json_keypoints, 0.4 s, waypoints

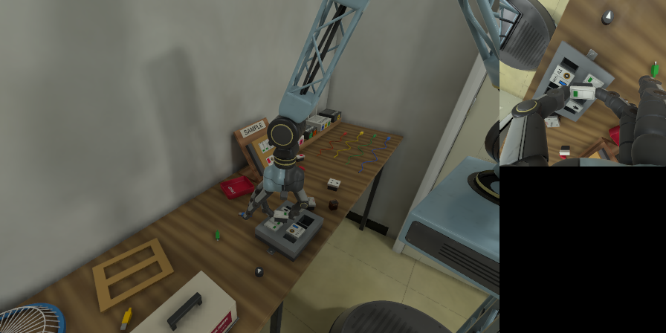R 471 273 916, 0 0 -100, 74 67 0, 41, tips 0 -34 176, 30 105 172, 0 31 178, -30 98 175. Camera 87 687 1431, 67 -52 -53, -62 -79 -2
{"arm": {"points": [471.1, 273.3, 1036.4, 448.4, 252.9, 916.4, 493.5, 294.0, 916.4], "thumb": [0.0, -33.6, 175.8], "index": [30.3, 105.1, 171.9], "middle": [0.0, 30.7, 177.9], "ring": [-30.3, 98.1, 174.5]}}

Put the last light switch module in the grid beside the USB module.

{"arm": {"points": [447.2, 233.0, 1030.5, 423.9, 227.6, 910.7, 468.8, 237.0, 910.3], "thumb": [0.0, -29.6, 174.8], "index": [30.3, 105.6, 171.4], "middle": [0.0, 23.4, 176.0], "ring": [-30.3, 102.2, 172.5]}}
